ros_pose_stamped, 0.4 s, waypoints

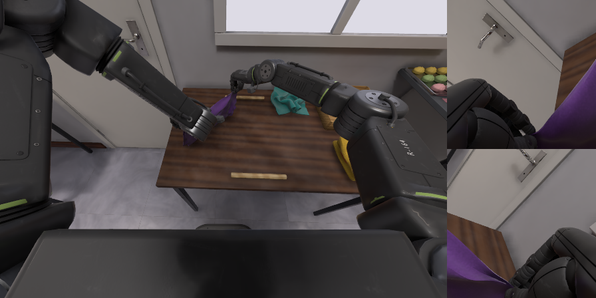R 691 -44 915, 20 22 -95, 64 71 30, 0, tips 13 30 104, 16 43 105, 3 42 105, -10 39 103, -24 40 92. L 489 140 916, 20 22 -95, -79 -54 -29, 0, tips 14 -34 103, 18 -46 106, 3 -44 104, -11 -40 103, -23 -41 92. Base. Head 0 58. Camera 124 -1 1336, 53 0 -85, 0 -100 0
right_pose: {position: {x: 0.6908, y: -0.0436, z: 0.9151}, orientation: {x: 0.353, y: 0.923, z: 0.141, w: 0.054}}
right_gripper: {position: 0.0000}
right_thumb: {thumb_x: 0.0129, thumb_y: 0.0305, thumb_z: 0.1043}
right_index: {index_x: 0.0155, index_y: 0.0427, index_z: 0.1055}
right_middle: {middle_x: 0.0033, middle_y: 0.0423, middle_z: 0.1053}
right_ring: {ring_x: -0.0104, ring_y: 0.0386, ring_z: 0.1026}
right_little: {little_x: -0.0236, little_y: 0.0401, little_z: 0.0920}
left_pose: {position: {x: 0.4887, y: 0.1399, z: 0.9165}, orientation: {x: -0.875, y: 0.459, z: -0.036, w: 0.146}}
left_gripper: {position: 0.0000}
left_thumb: {thumb_x: 0.0137, thumb_y: -0.0343, thumb_z: 0.1034}
left_index: {index_x: 0.0180, index_y: -0.0456, index_z: 0.1057}
left_middle: {middle_x: 0.0029, middle_y: -0.0439, middle_z: 0.1040}
left_ring: {ring_x: -0.0108, ring_y: -0.0395, ring_z: 0.1026}
left_little: {little_x: -0.0227, little_y: -0.0411, little_z: 0.0916}
base: {forward: 0.0000, left: 0.0000, turn_left: 0.000}
head: {pan: 0.002, tilt: 1.011}

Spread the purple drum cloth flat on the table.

right_pose: {position: {x: 0.6742, y: -0.0618, z: 0.9077}, orientation: {x: 0.354, y: 0.927, z: 0.115, w: 0.042}}
right_thumb: {thumb_x: 0.0151, thumb_y: 0.0499, thumb_z: 0.0967}
right_index: {index_x: 0.0165, index_y: 0.0298, index_z: 0.1005}
right_middle: {middle_x: 0.0037, middle_y: 0.0369, middle_z: 0.1022}
right_ring: {ring_x: -0.0104, ring_y: 0.0394, ring_z: 0.1026}
left_pose: {position: {x: 0.4725, y: 0.1217, z: 0.9094}, orientation: {x: -0.879, y: 0.462, z: -0.027, w: 0.119}}
left_gripper: {position: 0.0003}
left_thumb: {thumb_x: 0.0149, thumb_y: -0.0499, thumb_z: 0.0963}
left_index: {index_x: 0.0168, index_y: -0.0335, index_z: 0.1006}
left_middle: {middle_x: 0.0033, middle_y: -0.0408, middle_z: 0.1025}
left_ring: {ring_x: -0.0108, ring_y: -0.0399, ring_z: 0.1026}
left_little: {little_x: -0.0228, little_y: -0.0415, little_z: 0.0916}
base: {forward: 0.0000, left: -0.0001, turn_left: 0.000}
head: {pan: 0.003, tilt: 1.010}
